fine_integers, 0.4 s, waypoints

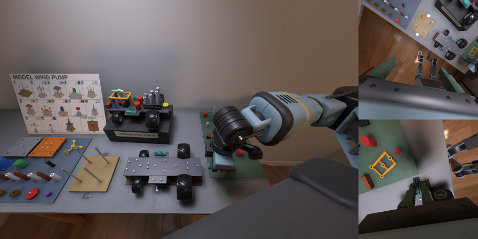R 337 -214 104, 0 0 -100, -89 46 0, 15. L 367 225 464, 0 0 -100, 0 -100 0, 110. Base. Head -20 45. Camera 190 -28 534, 66 -24 -71, -34 -94 0
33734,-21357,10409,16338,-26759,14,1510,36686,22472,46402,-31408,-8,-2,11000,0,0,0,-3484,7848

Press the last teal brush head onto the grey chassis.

36392,-6009,11994,17677,-25948,-61,21,36675,22490,46388,-31416,-8,-2,11000,5,0,0,-3481,7841
